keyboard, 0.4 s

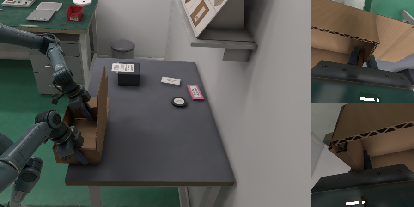R -192 763 602, 46 89 3, -4 -1 100, 9. L -218 757 831, 41 91 1, -4 0 100, 24. Base. Camera 1605, 5 63 78, 100 -8 0

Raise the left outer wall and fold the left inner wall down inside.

R> x2 L> a25 r58 w4 k4 q4 j3 z40
